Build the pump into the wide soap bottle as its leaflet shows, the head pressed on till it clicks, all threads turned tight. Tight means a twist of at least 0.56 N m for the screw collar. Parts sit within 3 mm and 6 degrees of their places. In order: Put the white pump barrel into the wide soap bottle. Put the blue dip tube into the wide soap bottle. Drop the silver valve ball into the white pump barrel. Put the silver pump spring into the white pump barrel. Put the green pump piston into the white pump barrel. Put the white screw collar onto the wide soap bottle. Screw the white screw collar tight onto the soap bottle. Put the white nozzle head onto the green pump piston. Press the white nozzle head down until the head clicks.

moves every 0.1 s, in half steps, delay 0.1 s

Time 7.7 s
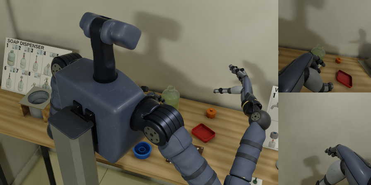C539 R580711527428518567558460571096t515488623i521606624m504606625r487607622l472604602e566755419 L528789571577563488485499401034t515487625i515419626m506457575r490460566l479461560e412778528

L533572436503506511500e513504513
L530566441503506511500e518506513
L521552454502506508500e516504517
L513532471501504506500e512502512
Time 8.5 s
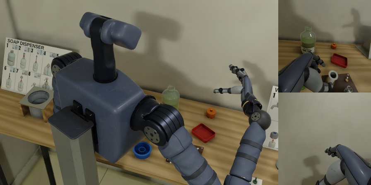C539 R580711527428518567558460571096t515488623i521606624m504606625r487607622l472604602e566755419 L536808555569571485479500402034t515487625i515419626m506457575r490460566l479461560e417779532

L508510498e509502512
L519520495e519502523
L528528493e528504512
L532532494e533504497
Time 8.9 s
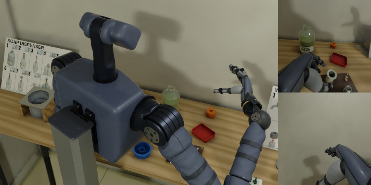C539 R580711527428518568558460571096t515488623i521606624m504606625r487607622l472604602e566755419 L539811554569571485479500402034t515487625i515419626m506457575r490460566l479461560e419779534

L526526492e528504493
L518516494
hold
L502502501
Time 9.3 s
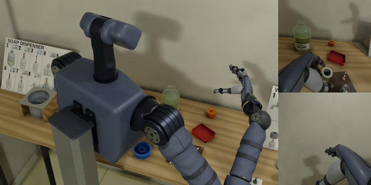C539 R580711527428518567558460571096t515488623i521606624m504606625r487607622l472604602e566755419 L544816553569571485479500402034t515487625i515419626m506457575r490460566l479461560e424780533

hold
L500500500
Lt500494500i500504500
Li500505500
Lt500494500i500505500
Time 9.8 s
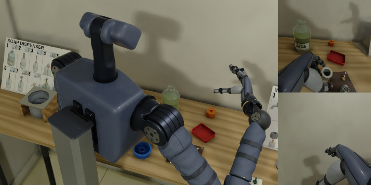C539 R580711527428518567558460572096t515488623i521606624m504606625r487607622l472604602e566755419 L544816553569571485479500402032t515486625i515420626m506457575r490460566l479461560e425780533

Lt500495500i500506500
Lt500496500i500506500
Lt500496500i500506500
Lt500495500i500507500
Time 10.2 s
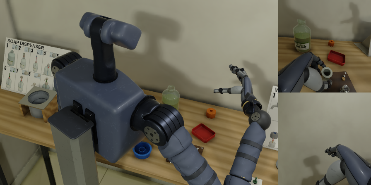C539 R580711527428518567558460571096t515488623i521606624m504606625r487607622l472604602e566755419 L544816553569571485479500402022t515479625i515427626m506457575r490460566l479461560e425780533

Lt500495500i500507500
Lt499495500i500507500
Lt499494500i500507500
Lt500495498i500506498m500500499r500500499l500500499
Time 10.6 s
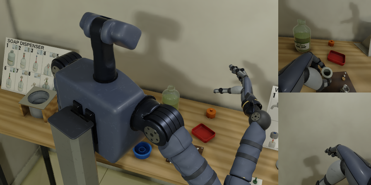C539 R580711527428518567558460571096t515488623i521606624m504606625r487607622l472604602e566755419 L544816553569571485479500402014t515474625i515434626m506457575r490460566l479461560e425780533

Lt501491497i501510496m500500497r500500497l501500497
Lt502491497
Lt502490498i502510498m500500497r500500497l501500497
Lt501492499i501508499m500500497r500500497l500500498
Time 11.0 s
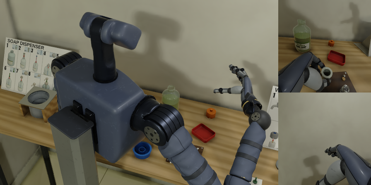C539 R580711527428518567558460571096t515488623i521606624m504606625r487607622l472604602e566755419 L544816553569571485479500402012t515473624i515436625m506456572r490460564l479461558e425780533

Lm500500497r500500497l500500498
Li501509498m500500497r500500497l500500498
L500498500m500500497l500499498
L500486500
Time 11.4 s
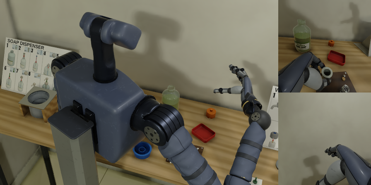C539 R580711527428518567558460571096t515488623i521606624m504606625r487607622l472604602e566755419 L544816553569571485479500402012t515473625i515435626m506456569r490460560l479461555e425780533

L500472500m500500498r499499499l500499499
L498460499
L499452502
L497440512500498500500t502492498r500499499e503498525
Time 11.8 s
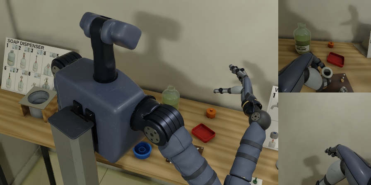C539 R580711527428518567558460572096t515488623i521606624m504606625r487607622l472604602e566755419 L544811553569571485479500402012t515473625i515436626m506456566r490459559l478459553e424780534

L494432529500494500500e503496551
L488438554500492500500e501494555
L483446574500488500500e502496532
L479448583500486500500t500492498e502496523
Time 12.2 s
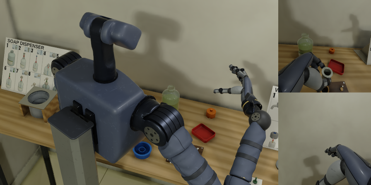C539 R580711527428518568558460571096t515488623i521606624m504606625r487607622l472604602e566755419 L542797559570571488483500401012t516473624i515436626m506456566r490458558l478459553e425779542

L479448583500486500500e505494529
L479448583500486500500e507492537
L481448584500484500500e509492539
L481450584500484500500e513490541
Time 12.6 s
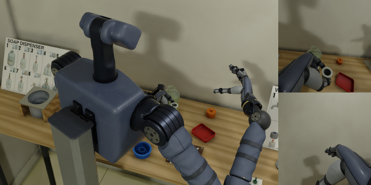C539 R580711527428518567558460571096t515488623i521606624m504606625r487607622l472604602e566755419 L538786578571571495493500400012t516473624i515436626m506456566r490458558l478459553e425778548

L481450584500486500500
L479450583502486501500
L480448582502486501500
L482452576500486500500
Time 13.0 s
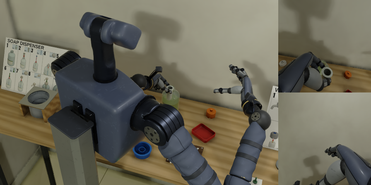C539 R580711528428518567558460571096t515488623i521606624m504606625r487607622l472604602e566755419 L534775597571571503504500400012t515473624i515436626m506456566r490458558l478459553e428776557

L485460566500488500500e513484536
L489472548500492500500e508488529
L492482528500494500500e506492518
L495492511
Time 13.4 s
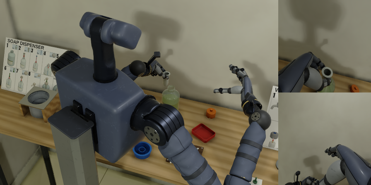C539 R580711528428518567558460571096t515488623i521606624m504606625r487607622l472604602e566755419 L530766611570571509513500401012t515473624i515436626m506456566r490458558l478459553e431773564

hold
L500500500
hold
L502500501
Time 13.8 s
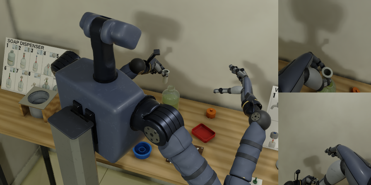C539 R580711527428518567558460571096t515488623i521606624m504606625r487607622l472604602e566755419 L530765612570571510514500401012t515473624i515436626m506456566r490458558l478459553e431772565

L512502503502500497500
L524506503505500496500
L534514502506500494500
L537522504506500494500
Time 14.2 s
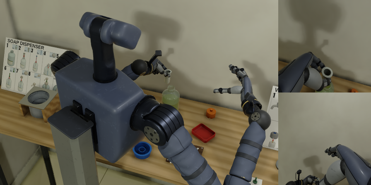C539 R580711528428518567558460571096t515488623i521606624m504606625r487607622l472604602e566755419 L533766613571569512514502401012t515473624i515436626m506456566r490458558l478459553e433773565

L524526503503500495500
L506524501
L497522501t501493499
L498520499
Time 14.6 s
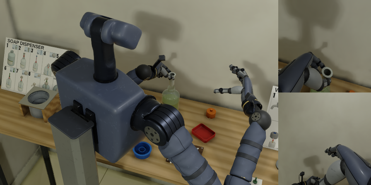C539 R580711527428518567558460571096t515488623i521606624m504606625r487607622l472604602e566755419 L538772614573567513514503401012t515473624i515436626m506456566r490458558l478459553e435774562

L500528500
L500538500
L500546500e486504492
L500548500
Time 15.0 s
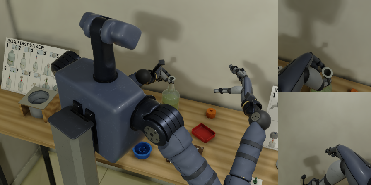C539 R580711527428518567558460571096t515488623i521606624m504606625r487607622l472604602e566755419 L538778614574567513514503401012t516473625i515436626m506456566r490458558l478459553e433775560

L497540501
L498528499
hold
L501504498
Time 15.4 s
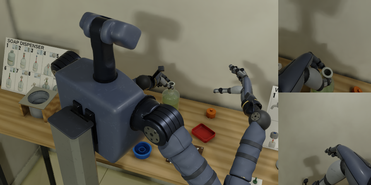C539 R580711528428518567558460571096t515488623i521606624m504606625r487607622l472604602e566755419 L537786614574567513514503401012t516473625i515436626m506456566r490458558l478459553e431776558

hold
hold
hold
Le488488530
Le479476557
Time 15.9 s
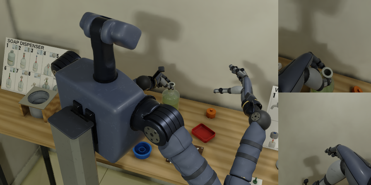C539 R580711527428518567558460571096t515488623i521606624m504606625r487607622l472604602e566755419 L538786614573567513514503401012t516473625i515436626m506456566r490458558l478459553e431776558

Le478468566
Le482464564
Lt500491498i501509497e485462562
Lt500492498e491470549
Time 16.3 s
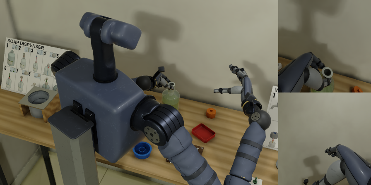C539 R580711528428518568558460571096t515488623i521606624m504606625r487607622l472604602e566755419 L538786614574566513514503401012t516473625i515436626m506456566r490458558l478459553e427769571

hold
Li501508498
L500498500
hold
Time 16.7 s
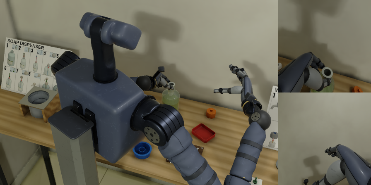C539 R580711527428518567558460571096t515488623i521606624m504606625r487607622l472604602e566755419 L538786614573567513514503401012t515473625i515436626m506456566r490458558l478459553e426766577

hold
Lt500496499i500504499
L500498500t500501500i500501500
Lt500502500i500499500
L500496500t500502500i500497500
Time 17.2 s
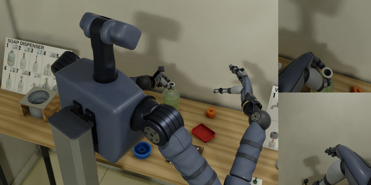C539 R580711528428518567558460571096t515488623i521606624m504606625r487607622l472604602e566755419 L538786614573567513514503401014t515475625i515436626m506456566r490458558l478459553e426766577

Lt500503500i500496500
L498496499t500507500i500491500m500500502r500500502l500500501
L494486499t500511500i500487500m500499504l500501504
L484472499
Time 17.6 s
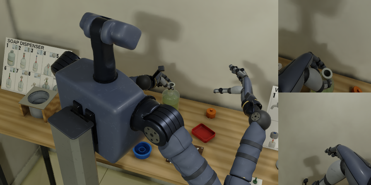C539 R580711528428518567558460571096t515488623i521606624m504606625r487607622l472604602e566755419 L537785613574567513514503401023t515480625i515428626m506456567r490459559l478459554e426766577

L468448502495496504500t500504500m500500505r500500502l501501504e483482520
L456430506488492509500m500501505e486472531
L447422514480488513500r500500502e497470536
L442424518475484518500r500500502l500500501e507470537
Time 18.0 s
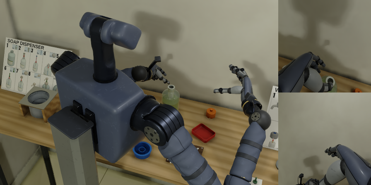C539 R580711527428518567558460571096t515488623i521606624m504606625r487607622l472604602e566755419 L530773614570570512518498402033t515486625i515420626m506456573r490459562l479461558e423762581

L441432515474482519500i500501500r500500502l500500501e514470534
L443442512474480519500r500500502e519472530
L443458505471480520500e519476526
L442470499471482520500r500501501
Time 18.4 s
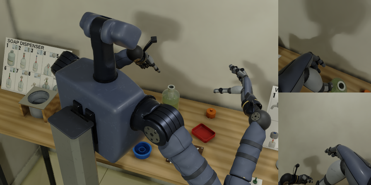C539 R580711528428518567558460571096t515488623i521606624m504606625r487607622l472604602e566755419 L517760617559580506533483407032t515486625i515421626m506456574r490459564l478461559e425756588

L443482493471482520500r500501501e506474525
L447490486471482520500r500501501e478430555
L450496478473482521500e458390573
L446500476473480521500r500500501e457384563
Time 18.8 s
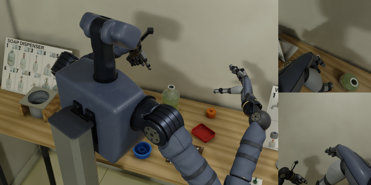C539 R580711527428517567558460571096t515488623i521606624m504606625r487607622l472604602e566755419 L505757614547588496548471417032t515486625i515421626m506456574r490460565l478461559e425748595

L449500468471480520500e467398546
L453502462470480519500e478418531
L457520455471480520500e485448517
L461542450471480520500e490476505
